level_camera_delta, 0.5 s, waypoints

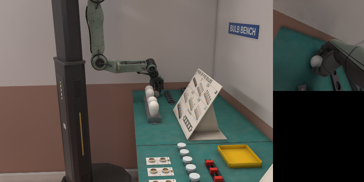R 129 568 1911, 0 100 0, 47 0 88, 48, tips 20 24 148, 30 91 150, 8 91 149, -13 48 75. Base. Camera 593, 0 28 96, 100 2 0

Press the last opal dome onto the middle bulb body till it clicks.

R496415474500507500485t501511498i500493499m500493499r500501496 B500500500
